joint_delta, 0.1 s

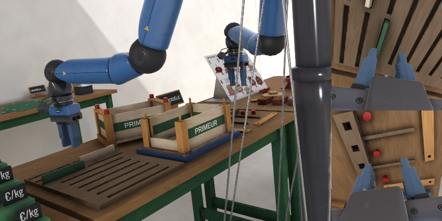R joints 33 8 97 0 -106 55, 418 -439 148, 0 0 -100, -100 -2 0, 46. L joints 17 19 74 1 -93 -99, 531 350 99, 0 -1 -100, -99 -14 0, 34. Torso joints 825. Base. Camera -489 939 383, 69 -70 -19, -72 -68 -13

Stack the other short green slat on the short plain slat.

R501500500500500499500 L518528453495523415500 B500500500
